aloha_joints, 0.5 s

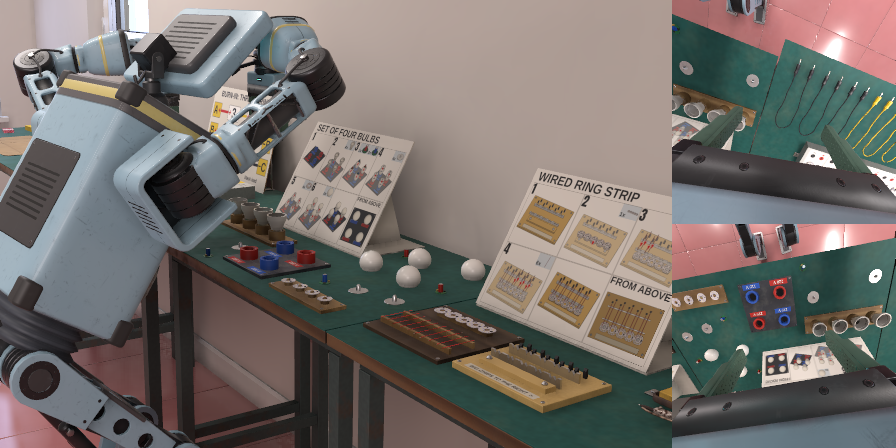R joints 156 10 -86 85 122 -101 80, 432 8 309, 0 0 -100, 0 100 0, 110. L joints 37 115 15 109 121 -97 27, 385 446 259, 2 -2 -100, -5 100 -2, 110. Torso joints 323. Base. Camera -726 -1790 603, 58 78 -24, 80 -60 1
[0.642, 2.004, 0.268, 1.908, 2.114, -1.700, 0.472, 1.00, 2.720, 0.174, -1.498, 1.489, 2.137, -1.771, 1.395, 1.00, 0.323, 0.000, 0.000, 0.000]

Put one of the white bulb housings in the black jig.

[0.855, 1.835, 0.032, 1.871, 2.018, -1.721, 0.501, 1.00, 2.720, 0.174, -1.498, 1.489, 2.137, -1.771, 1.395, 1.00, 0.323, 0.000, 0.000, 0.000]
